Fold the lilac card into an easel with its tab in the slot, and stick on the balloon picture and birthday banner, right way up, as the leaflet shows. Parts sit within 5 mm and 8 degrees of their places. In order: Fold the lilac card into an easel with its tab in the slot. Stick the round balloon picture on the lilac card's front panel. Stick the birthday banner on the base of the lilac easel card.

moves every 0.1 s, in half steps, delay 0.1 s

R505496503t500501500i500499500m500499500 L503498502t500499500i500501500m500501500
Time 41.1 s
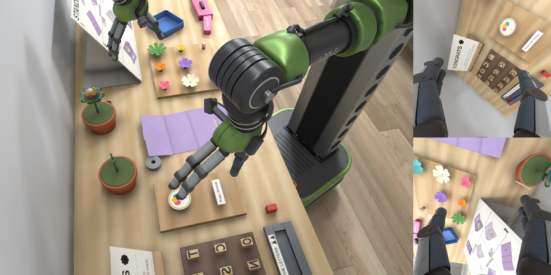C554 R456638427500600500419500442126t500425646i512574647m488574647e510552461 L505625316461588472571548551126t500575645i512426647m488426647e585563374

R499504497494504506500t500509500i500491500m500491500 L506502516501496506500t500491500i500509500m500509500
R492516490483512515500t500512500i500488500m500488500 L514508538504492512500t500488500i500512500m500512500
R494524484471520526500t500511500i500489500m500489500 L525514564508486520500t500489500i500511500m500511500
R505524484461528534500t500510499i500490499m500490499 L533514584512482525500t500489500i500511500m500511500
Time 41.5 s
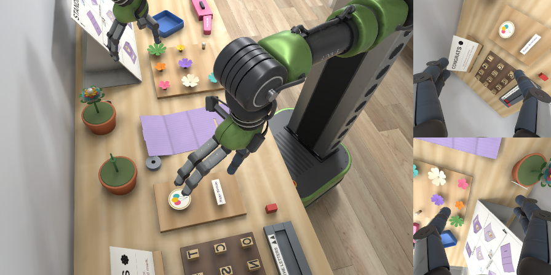C554 R454640425494600493416491446108t500437646i512562647m488562647e514557464 L506627321458586472567550555109t500564646i512438647m488438647e590567377

R525514488455534535500t500511500i500489500m500489500 L541514598514482526500t500489500i500511500m500511500
R555502493452542533500t500511500i500489500m500489500 L544516608515482529500t500489500i500511500m500511500
R584492500451546528500t500512500i500488500m500488500 L547520614516482530500t500496500i500503500m500503500
R613486510455548518500t500511500i500489500m500489500 L549520618518482531500t500498500i500502500m500502500
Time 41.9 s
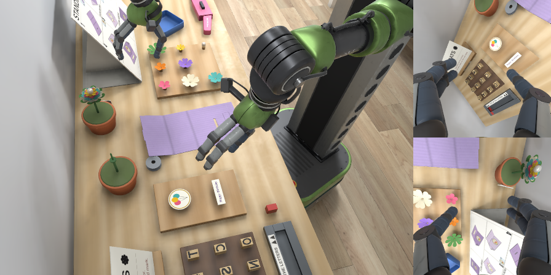C554 R460642423471592473411464471082t500450646i512549647m488549647e535576478 L513629338448581474552555565086t500552646i512449647m488449647e605579389

R632482517460546507500t500511500i500489500m500489500 L551518619519484529500t500496500i500504500m500504500
R642484524465542499500t500503500i500498500m500498500 L555512620523484527500t500484499i500512500m500512500
R639486529470538495500t500513498i500490499m500490499 L556508615522486524500t500497500i500503500m500503500
R620492528478530493500t500501500i500499500m500499500 L550504599520490520500t500488499i500509500m500509500
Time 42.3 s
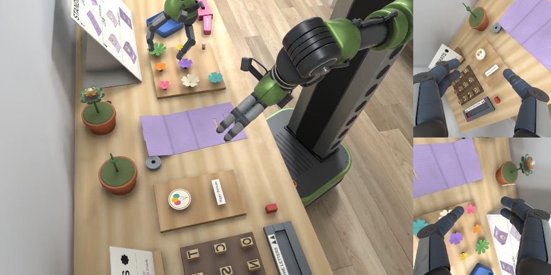C554 R482639426461584463409459502063t500460646i512540647m488540647e561586493 L521632357438575477537553576070t500543646i512456647m488456647e623586402

R592494524484522495500t500512498i500490499m500490499 L539502576516492515500t500506500i500496500m500496500
R554498516491512496500t500499500i500499500m500499500 L524500544t500506500
R526500508 L510500521507498504500
Rt500496501
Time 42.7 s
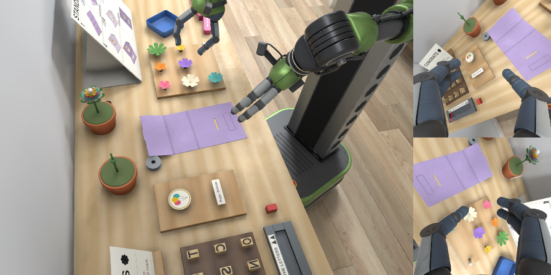C554 R493639429459583461409461513051t500466645i512534646m488534646e571587500 L526632367434572480531550581076t500547646i512454647m488454647e631587407

hold
hold
hold
hold
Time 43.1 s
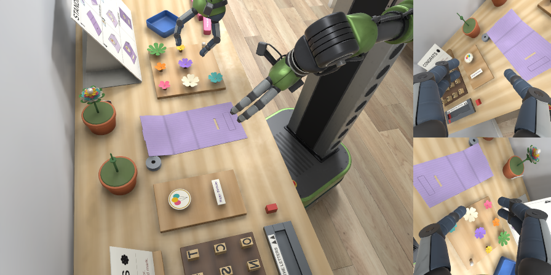C554 R493639429460583461409462514056t500463645i512536646m488536646e573587501 L526632367434572481531550581080t500549646i512452647m488452647e632587408

hold
R503498502 L503496502
L503496502
hold
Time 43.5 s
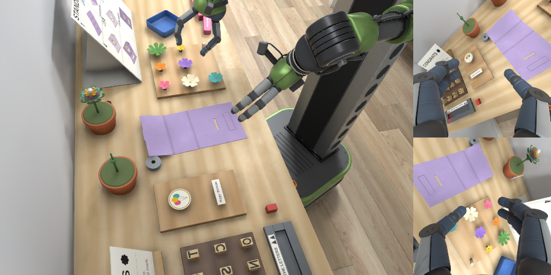C554 R494639429459583461409462514056t500463646i512536646m488536646e573587501 L526632367434572481531550581080t500549646i512452647m488452647e632587408

hold
hold
B502498503
B509492511
L502500501 B520483523
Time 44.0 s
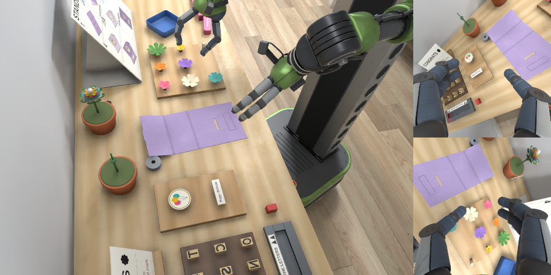C554 R493638428460583460409461513056t500463646i512536646m488536646e571587500 L526631366434572480530550582080t500549646i512452647m488452647e631587408

B530474534
B539467544
B545462551
R493502500 B550459556
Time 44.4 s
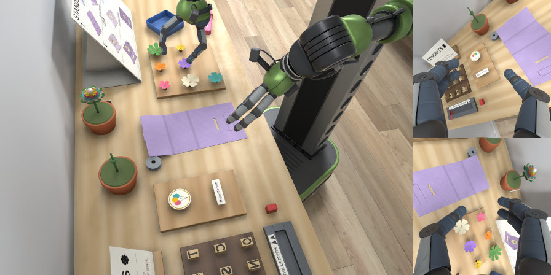C554 R479639414465583456408462502056t500463646i512536646m488536646e548587495 L519631357436572472520550584080t500549646i512452647m488452647e618587411

B551459557
B549461556
B544464551
B538468544
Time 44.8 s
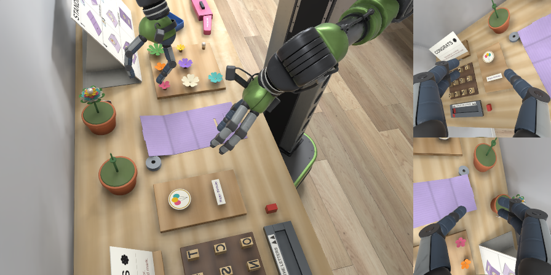C554 R462639393473583451408462487056t500463646i512536646m488536646e518587484 L511632343442572463506550587080t500549646i512452647m488452647e601587412

B530475535
B520483524
B509492511
hold
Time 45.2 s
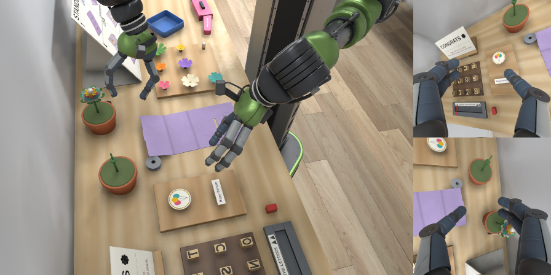C554 R456639382477583449410462480056t500463646i512536646m488536646e505587478 L508632336445573458500550587080t500549646i512452647m488452647e594587412

hold
hold
hold
hold
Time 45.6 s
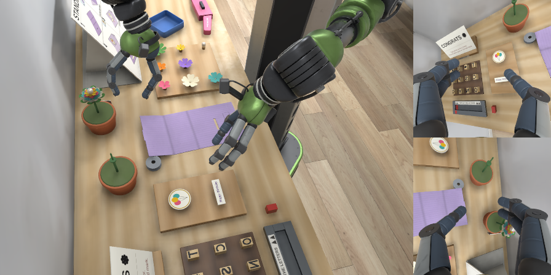C554 R458638383476583449410461480056t500463646i512536646m488536646e506587478 L510631337444572458500550587080t500549646i512452647m488452647e594587412

hold
hold
hold
hold
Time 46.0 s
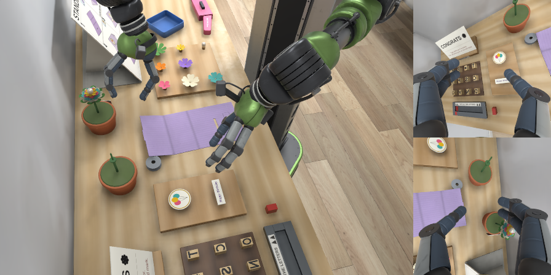C554 R456639382476583449410462480056t500463646i512536646m488536646e505587477 L509632336445572459500550587080t500549646i512452647m488452647e594587412

hold
hold
hold
hold
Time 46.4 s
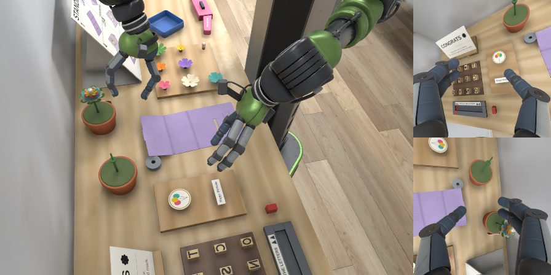C554 R457639383476583449410462480056t500463646i512536646m488536646e505587477 L509632336445572458500550587080t500549646i512452647m488452647e594587412

R501506503e500506500 L501506503e500506500
R502518504e500520500 L502518504e500520500
R502536504e500538500 L502536504e500538500
R502552501e498550499 L502552501e498550499
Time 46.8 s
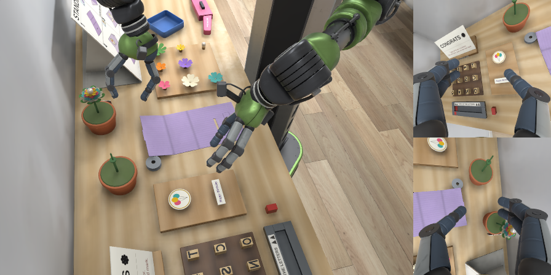C554 R457641383476583449410462480056t500463646i512536646m488536646e505590478 L509634336445572458500550587080t500549646i512452647m488452647e594590412

R500564500e498556499 L502564501e498556499
R500564500e498556499 L500564500e498556499
R502562501e500556500 L502562501e500556500
R502556501e500556500 L502556501e498556499
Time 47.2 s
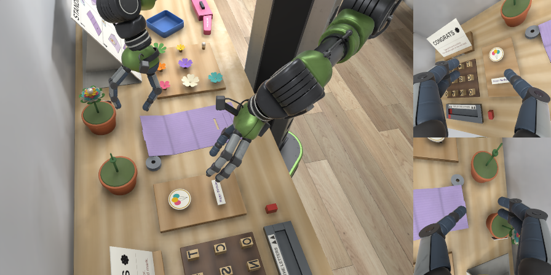C554 R457652382476583449410462480056t500463646i512536646m488536646e505599477 L509645336445572458500550587080t500549646i512452647m488452647e594599412

R503554502e500556500 L503554502e498556499
R502552501e498556499 L502552501e498556499
R502548501e498556499 L502548501e498556499
R502538501e498552499 L499538502e498552499
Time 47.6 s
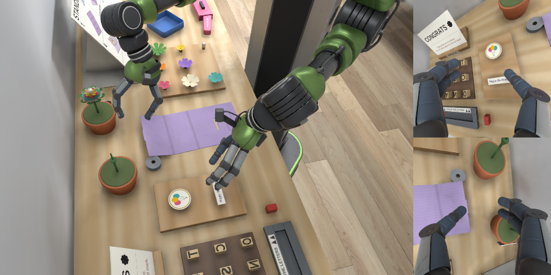C554 R457661383476583449410462480056t500463646i512536646m488536646e505608477 L509654336445572458500550587080t500549646i512452647m488452647e594608412

hold
hold
L502500501
hold
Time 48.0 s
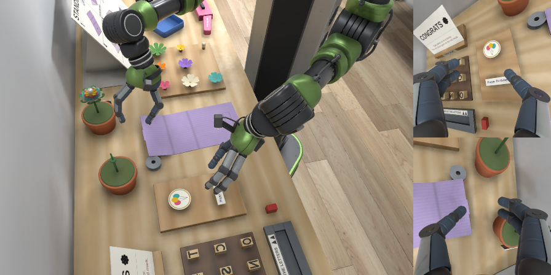C554 R457664383476583449410462480056t500463646i512536646m488536646e505612478 L509656336445572458500550587080t500549646i512452647m488452647e594612412

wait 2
R499500502 L501500506
R499500504497508493500 L507504526504498505500
R500498507494516487500 L515508553509498508500
R502498511488526478500 L526514584515496514500
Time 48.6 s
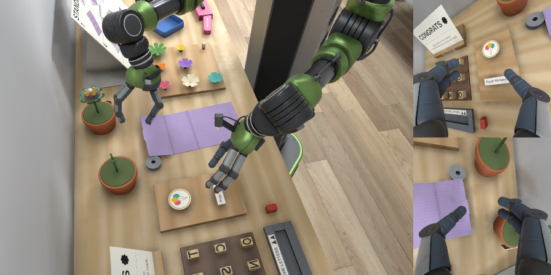C554 R457664383477583449408464484056t500463646i512536646m488536646e505612478 L510657339444572459498548588080t500549646i512452647m488452647e595612414

R501496513486532474500 L533516607518494516500
R503496514485536469500 L537520622521492519500
R502494516483538467500 L537518627521492519500
R500496514483538467500 L538520628523492520500
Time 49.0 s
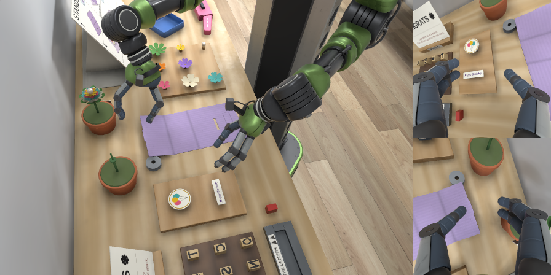C554 R457663384480582447403477501056t500463646i512536646m488536646e507612480 L514660355439571464492539592080t500549646i512452647m488452647e603612424

R500496514483538467500 L539518626523492520500
R501496513484538466500 L538518628523492520500
R503496514484538466500 L538516628523492520500
R503494514484538466500 L538514628524494518500
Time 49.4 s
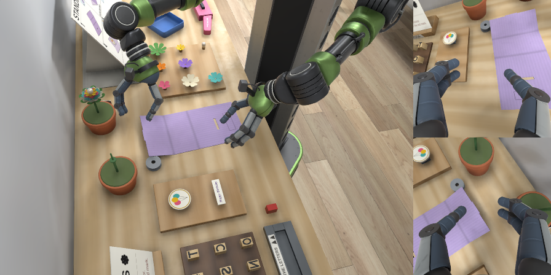C554 R457662387484580443404500526056t500463646i512536646m488536646e511612483 L521663378432568471483524595080t500549646i512452647m488452647e619606440

R502496516485538469500 L539514623524494518500
R500496512487532472500 L535512607520496513500
R501498510488524478500 L530510582517496511500
R500498507493516486500 L519506551
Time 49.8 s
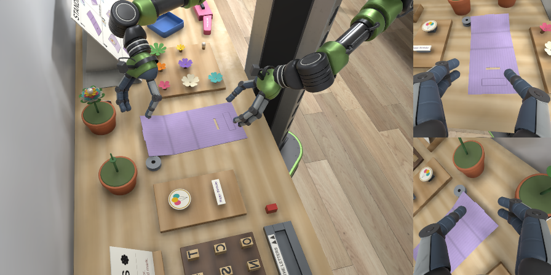C554 R457662389486578440412518543056t500463646i512536646m488536646e515611485 L527665397428565476478511597080t500549646i512452647m488452647e632600447

hold
hold
hold
R500500500
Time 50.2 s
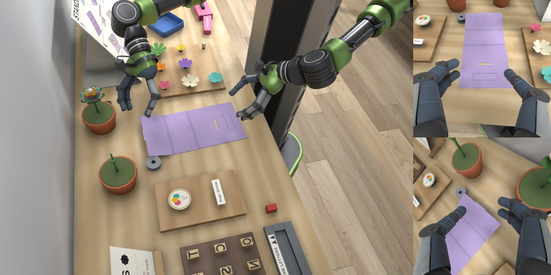C554 R457662389486578439414521546056t500463646i512536646m488536646e516611486 L528666400427565478478509597080t500549646i512452647m488452647e634599448

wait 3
R498500499 L498502499
hold
hold
R500500500
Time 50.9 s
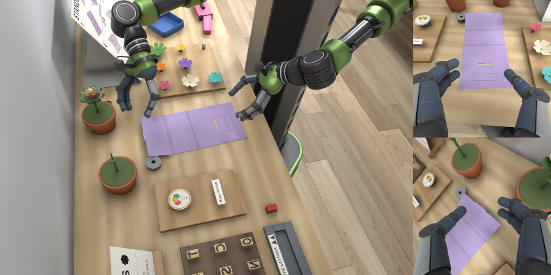C554 R457662389486578439414521546056t500463646i512536646m488536646e515611486 L528666400427565478478509597080t500549646i512452647m488452647e634599448

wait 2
R502508501 L500528500
R503518502 L500556500
R504528501 L501578498
R506532502 L501578498
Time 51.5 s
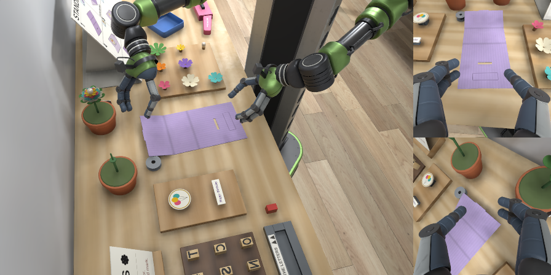C554 R457663389486578439414521546056t500463646i512536646m488536646e515611486 L527671399427564478478509597080t500549646i512452647m488452647e632600446

R504532501 L501564498
R502530501 L502546501
R502524501 L502532501
R502520501 L502524501
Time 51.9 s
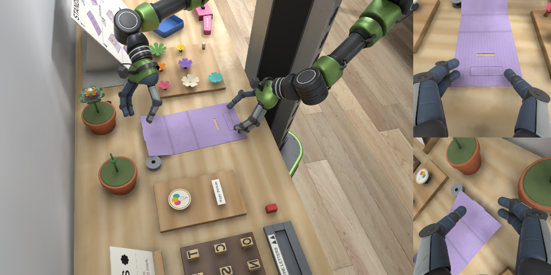C554 R458669389486578439414521546056t500463646i512536646m488536646e515611485 L528681399427564478478509597080t500549646i512452647m488452647e629602444

R502514501 L502518501
R500510500 L502516501500500500500
hold
L502518501
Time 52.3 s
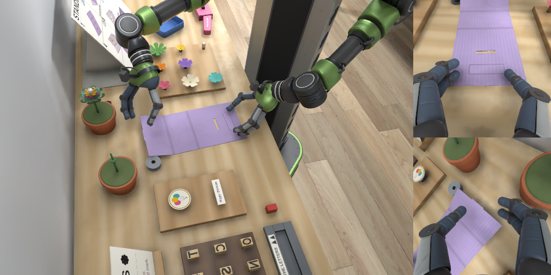C554 R458671389486578439414521546056t500463646i512536646m488536646e514611485 L527683399426564478478509597080t500549645i512452647m488452647e628602444

hold
Lt500501500
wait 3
Lt500502500
R498500499 Lt500502501
hold
hold
R494520501t500505500i500495500m500495500
R492540505
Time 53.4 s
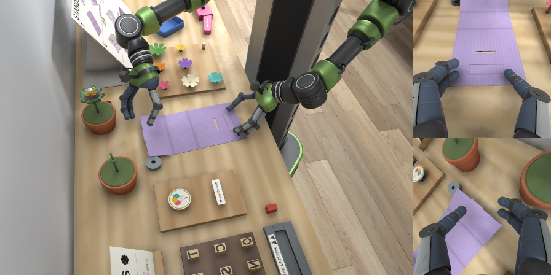C554 R458671389486578439414521546056t500463646i512536646m488536646e514611485 L527683399426563478478508597080t500549646i512452647m488452646e628603444

R495552508502498501500t500505500i500495500m500495500
R502550511502496504500t500505500i500495500m500495500
R514536512503486509500t500505500i500495500m500495500 Lt500503500
R525520514503478514500t500505500i500495500m500495500 Lm500501501
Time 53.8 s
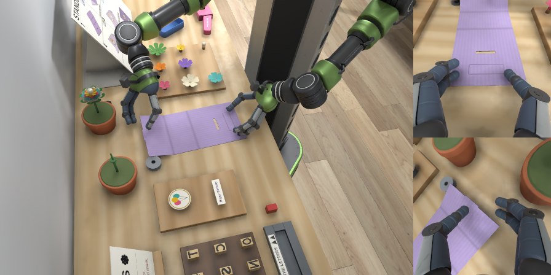C554 R457679390486578439413520545043t500469646i512530646m488530646e513612484 L527683399426563478478508597080t500549646i512452647m488452646e628603444

R533502515506468520500t500505500i500495500m500495500
R538488518506462523500t500505500i500495500m500495500
R541478517507460526500t500505500i500495500m500499500
R543474518507458526500t500505500i500495500m500501500
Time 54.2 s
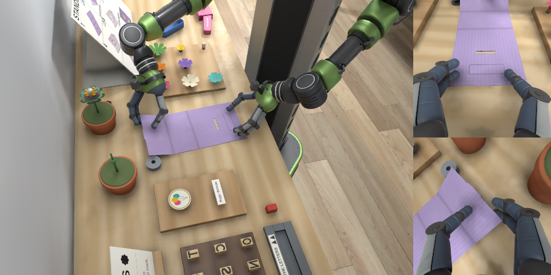C554 R463679393488578439405508530032t500475646i512524646m488526647e515611486 L527683399426563478478508597080t500549645i512452647m488452646e628602444

R545476522509458527500t500505500i500500501
R547478526509458527500t500505500i500499500
R541478529507462526500t500505500
R537482531505464522500t500505500i500498499
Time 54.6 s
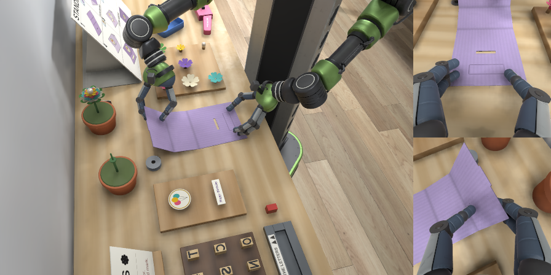C554 R470675397490579439401492506028t500481646i512526648m488527647e518610490 L527683399426563478478509597080t500549645i512452647m488452647e628602444

R533488526503468521500t500505500
R530492520503470521500t500505500
R525496514504474519500t500505500i500498499
R520498510502476518500t500505500
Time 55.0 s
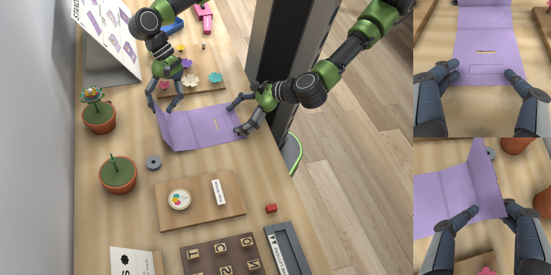C554 R475673401491579439402481490023t500487646i512527647m488527647e521609494 L527683399426563478478509597080t500549645i512452647m488452647e628602444

R514500507502480516500t500505500i500498499
R511500505501482513500t500505500
R509500504498484513500t500502499i500495499m500497500
R511500505496484514500t500504497i500493498m500495499
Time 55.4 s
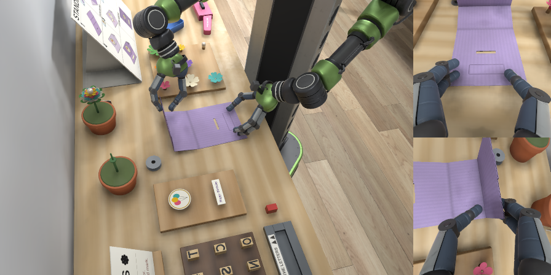C554 R478673402491579439407471477017t500493646i512528647m488527647e521609496 L527683399426563478478509597080t500549645i512452647m488452647e628602444

R516500508490482520500t500505496i500491498m500493498 Lt500503501
R522498510486478525500i500492498
R527496510484472528500t500504499i500493499m500495499
R528492511485468531500i500494499 Lt500504500
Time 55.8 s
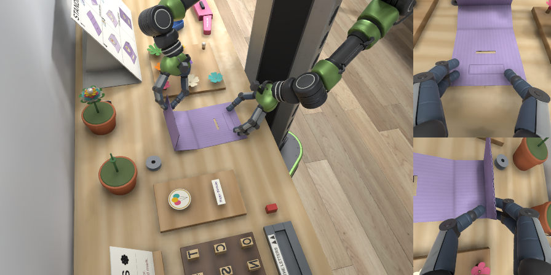C554 R480673403489574434414460469007t500498642i512523646m488521645e524607502 L528683399426563478478508597080t500549646i512452647m488452647e628603444

R528490511485464531500
R527490513486462529500t500502500i500495499m500497500
R526492512489460528500i500495499m500497500
R524492511490460529500t500502500
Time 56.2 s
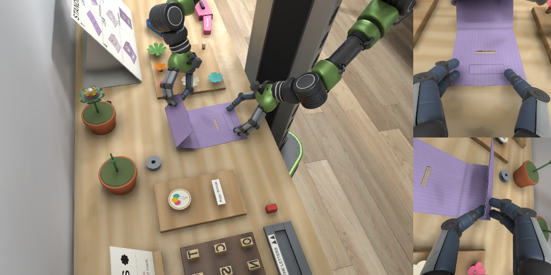C554 R485671405491567427427445459002t500500642i512520646m488519645e526605506 L528683399426563478478508597080t500549646i512452647m488452647e628603444

R525494509490462529500t500502499i500495499m500497499
R523496508490462529500t500503499m500497499
R521498509493462529500
R519500508493460529500
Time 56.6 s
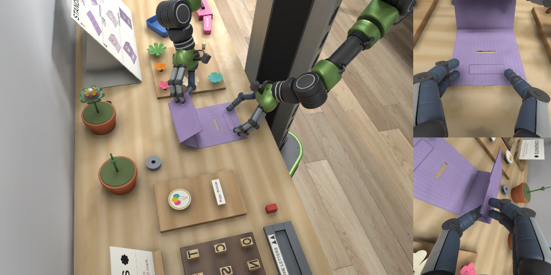C554 R489670407498561421451430448001t500500643i512519646m488518645e527602512 L528683399426563478478508597080t500549646i512452647m488452647e628603444

R519502508494460532500t500504498
R520504506494462532500i500494498m500498500 Lt500504499
R518504505494462532500
R518506505494464532500
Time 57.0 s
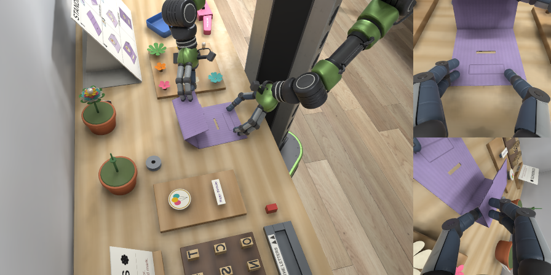C554 R493670408505558419477422442002t500499643i512519646m488518645e526601516 L527683399426563478478509597080t500549645i512452647m488452647e628602444

R516506505495464533500t500505497 Lt500504500
R518508505496464536500 Lm500499500
R517508504498464537500
R517508504498464537500
